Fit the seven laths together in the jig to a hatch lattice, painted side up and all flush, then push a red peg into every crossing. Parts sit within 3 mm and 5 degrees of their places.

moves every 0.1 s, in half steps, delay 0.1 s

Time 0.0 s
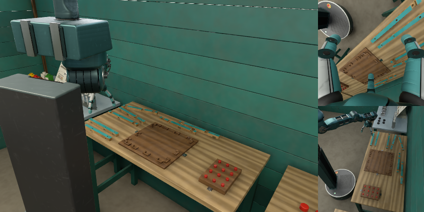C525 R417647557500600500535500594148t500416653i573542653m427542653e433569512

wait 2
R500500504503498501500
R500502509504494505500
R499504516508492507500
R500506522512488510500
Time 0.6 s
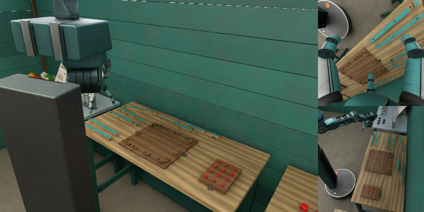C525 R416647559497600503531498595148t500416653i573542653m427542653e433570512

R498506528515484513500
R498506532518478514500
R498504537522476514500
R499504538523472515500e513522496
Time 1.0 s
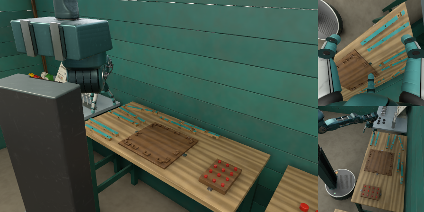C525 R416648565488598513520490597148t500416653i573542653m427542653e434573511

R499500543527468518500e515528495
R500502542530464516500
R502498541532460516500e517532489
R502496537534456515500
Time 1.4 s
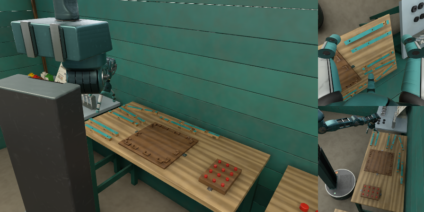C525 R415648574471592527498471596148t500416653i573542653m427542653e437579511

R505492533536452514500
R506492526537448511500
R510490520537446508500
R515490513538444506500
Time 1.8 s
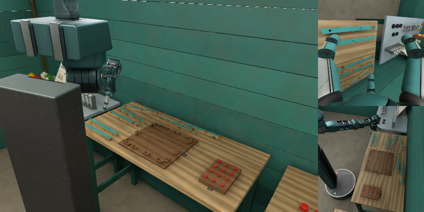C525 R416646581451580535469447579148t500416653i573542653m427542653e441586509

R518490505537442502500
R525492497537440498500
R528494489538438495500
R535498481535436490500
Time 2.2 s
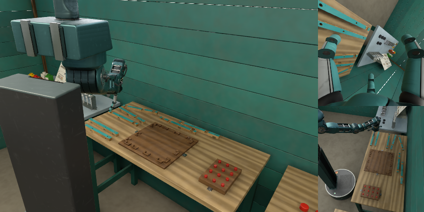C525 R420644581435570529440429537148t500416653i573542653m427542653e447598504

R541500475533438486500
R546504471532438482500
R552508466529440477500
R556508464527442473500
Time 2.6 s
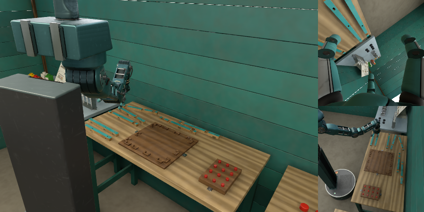C525 R429644575433572517426433494148t500416653i573542653m427542653e450604501

R562510463524444471500
R564510462521446470500
R567510463520448468500
R567510465516452465500
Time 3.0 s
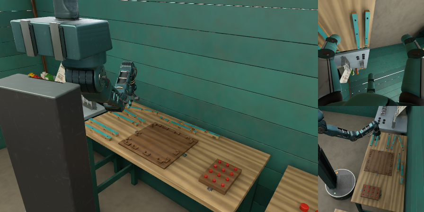C525 R442646567445584506425454453148t500416653i573542653m427542653e453612495

R568506467514456464500
R567504469510460466500
R564502471508464467500
R560500473507468470500
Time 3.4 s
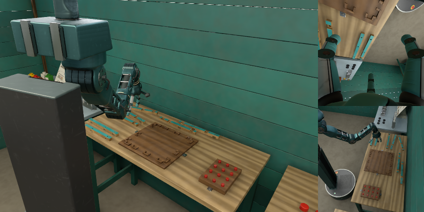C525 R457648560467594500435478427148t500416653i573542653m427542653e455619489

R555498476506472471500
R549496478505476473500
R544494481502478477500
R539496483501482479500
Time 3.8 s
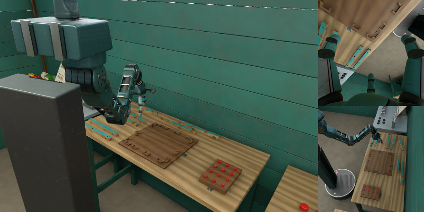C525 R469648555487599500448493415148t500416653i573542653m427542653e457623485

R530496488501488484500
R522496490500492487500
R514496493500494491500
hold
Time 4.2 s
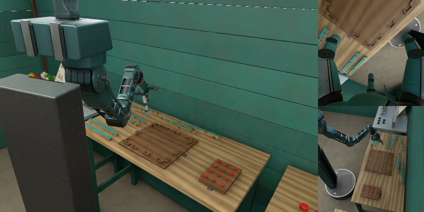C525 R476647552499600500455499411148t500416653i573542653m427542653e457625483

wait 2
Rt500505500i496498500m504498500
R501500502502498499500t500511500i491495500m509495500
Rt500511500i490494500m510494500
R500500500500500500500t500509500i491495500m509495500
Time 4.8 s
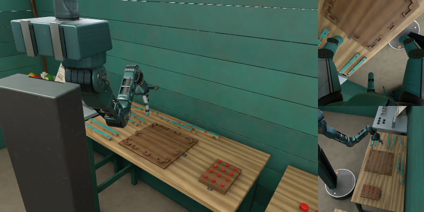C525 R476647553500600501457501410137t500424653i566538653m434538653e457625482

Rt500506500i491495500m509495500
Rt500505500i491495500m509495500
Rt500505500i491495500m509495500
Rt500506500i491495500m509495500
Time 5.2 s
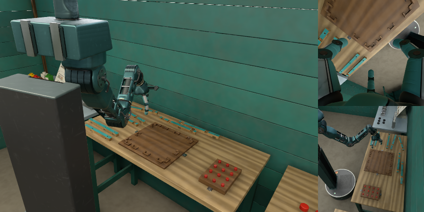C525 R476647553500600500456500410112t500433653i554531653m446531653e457625482

Rt500508500i490494500m510494500
Rt500508500i490494500m510494500
Rt500508500i490494500m510494500
Rt500508500i490494500m510494500
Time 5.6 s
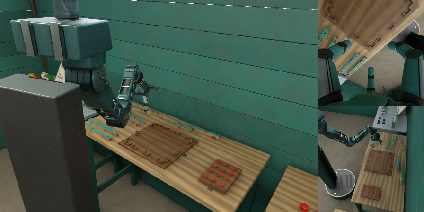C525 R476647552500600500456500410091t500441653i544526653m456526653e457625482

Rt500508500i490494500m510494500
Rt500508500i489494500m511494500
Rt500510500i490494500m510494500 B502500504
Rt500512500i495497500m505497500 B507500513
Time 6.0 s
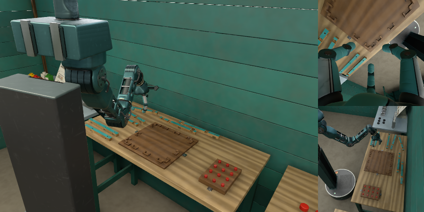C525 R476647553500600500456500410066t500451653i533519653m467519653e457625482

Rt500512500i496498500m504498500 B514500526
R497502504t500512500 B521501538
Rt500504499i492495498m508495498 B527501550
Ri499499500m501500500 B533502558
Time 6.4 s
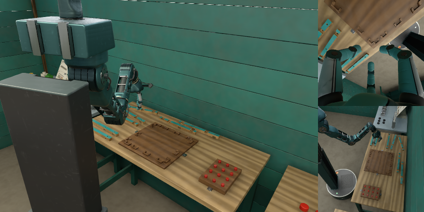C525 R463646563500600501466501406047t500466653i527515653m473515653e452625492

Rt500502500 B537502566
R496502502 B540503572
Ri502501500 B542503576
B544503578
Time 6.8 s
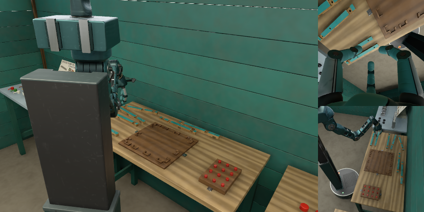C525 R438647579500600500484500401046t500468653i526515653m473515653e442625504

R498500501t500501500 B544503578
B543503578
B541503574
B538503567
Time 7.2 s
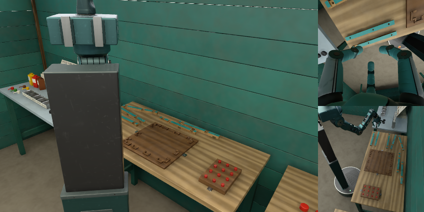C525 R404647593500600500507500400046t500469653i527516653m473516653e424625520

B534502559
R501498497 B528502549
R504498498 B522501540
B516501529
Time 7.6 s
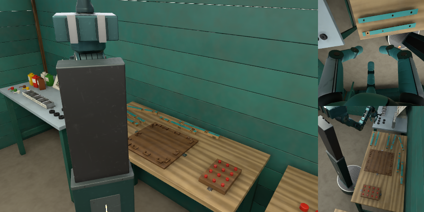C525 R376647597500600500523500403046t500469653i527516653m473516653e408625530

B510501517
R505498497 B505501504
B506501491
B513500477
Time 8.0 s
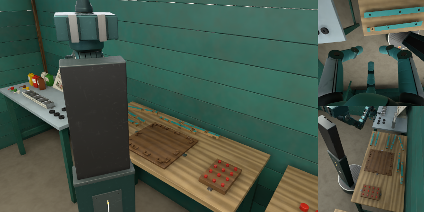C525 R370647598500600500527500404046t500469653i527516653m473516653e403625533

R502500504 B522500463
B530499450
B537498439
R502504508 B542498430
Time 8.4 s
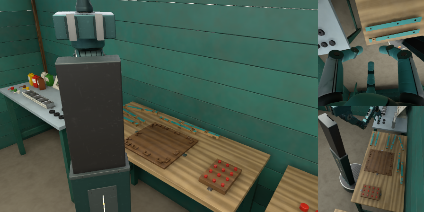C525 R385647618500600501514501401046t500469653i527516653m473516653e409625549

B546497425
B548497420
B550496418
B549496419
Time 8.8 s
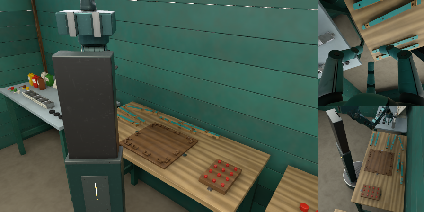C525 R415647645500600500492500400046t500469653i527516653m473516653e423625573

B546496424
B542497432
B537497441
B531498451
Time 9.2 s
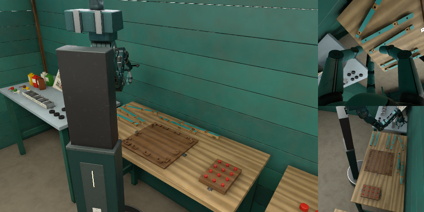C525 R444647663500600500474500404046t500469653i527516653m473516653e436625588

B524498463
R496498495 B516499477
B507499490
R494498496
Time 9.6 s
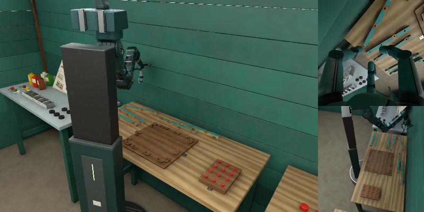C525 R461647670500600500464500407046t500469653i527516653m473516653e447625597

hold
hold
hold
hold
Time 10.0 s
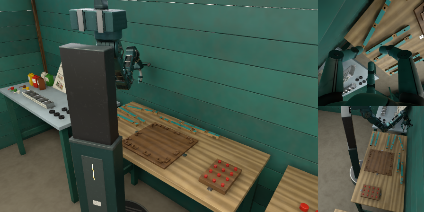C525 R460646669500600501464501407046t500469653i527516653m473516653e447625597

R502532504 B500500500
R500564500
R498590496
R498604496
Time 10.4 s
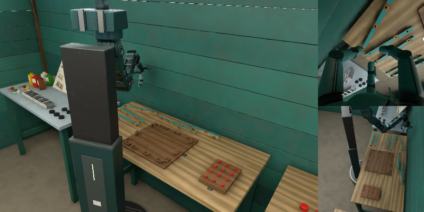C525 R460658669500600500464500407046t500469653i527516653m473516653e446628593

R501614497
R502616499
R502614499
R501610497500500500500
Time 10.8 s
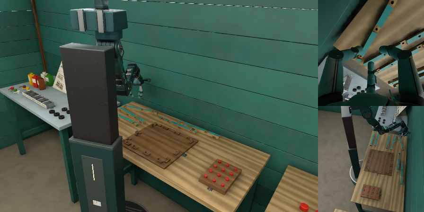C525 R460679669500600500464500407046t500469653i527516653m473516653e446632588

R500592496
R499570498
R500538500
hold
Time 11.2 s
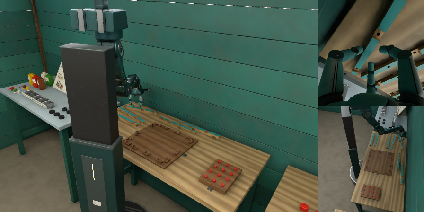C525 R460698668500600499464499407046t500469653i527516653m473516653e446633587

hold
R500500500
hold
R500502500t500503500i498499500m503498500
R499516498t500505500i496497500m505497500
R498530496502498499500t500505500
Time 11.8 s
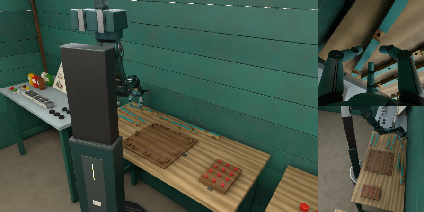C525 R460698668500600500464500407045t500469653i527516652m473515653e446633587

R498532496t500505500i496497500m505497500
R499526498t500505500i496497500m505497500
R500514500500500500500t500505500i496497500m505497500
Rt500500499i495497500m501499500
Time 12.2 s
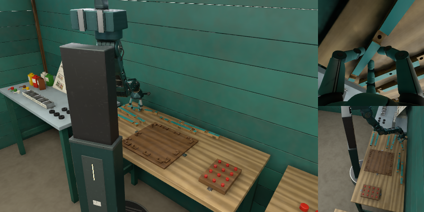C525 R460704668500600500465500406033t500475653i522513653m479512653e446633587

Rt500500499
Ri495497499m500500499
Ri494497499
Rt500501500
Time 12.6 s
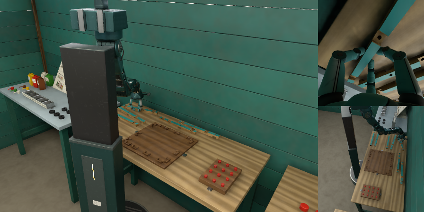C525 R460705668500600500465500406030t500475653i519511653m480511653e446633587

Ri495497500
Rt500501500i494497499
Rt500506498i493496497m505497498
Rt500515494i484491490m516491492
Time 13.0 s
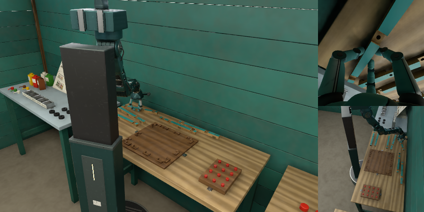C525 R460704668500600500465500406027t500474653i515509653m481511652e446633587

Rt500522489i476486483m524486485
Rt500524488i476486482m522487486
R500496500t500526487i480488486m515491490
R500478500t500525488i485490489m510493493
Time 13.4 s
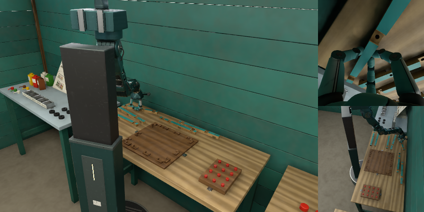C525 R460705668500600500465500406015t500472653i508505649m491505647e446633587

R502458499t500526488i487490491m508493495
R505440488500506500500i488490491m508493495
R513434472500514500500i488489491m507492495
R529448437498530501500i489488491m507492495
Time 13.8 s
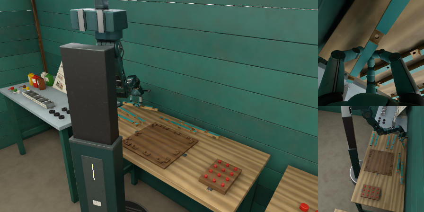C525 R460695666500600501462501407014t500472653i508504649m492505648e446634585

R547468404498548501500t500527487i489488491m506491495
R555486384498558501500i490487491m506491495
R559496378497560499500i490486491m505490495
R558500376497560499500i491486491m505490495
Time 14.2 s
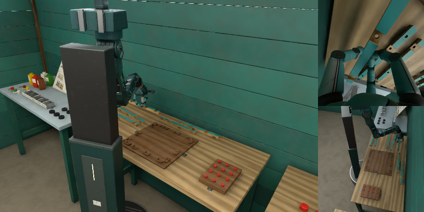C525 R470689646499600501433500425014t500472653i508504649m492505648e446641571

R558502376497562499500i491486491m504490495
R559502378497562499500i492485492m504489496
R559502378497562499500t500528487i492485492m503489496
R558502376497562499500i493485492m502489496
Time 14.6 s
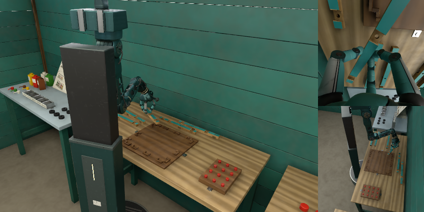C525 R482688621500600501408500461014t500472653i508504649m492505648e444645554

R560502375497562499500t500528486i493485492m502489496
R559502378497560499500i494484492m501489496
R559502378497560499500i494484493m501489497
R558500376499562498500i495484493m500489497
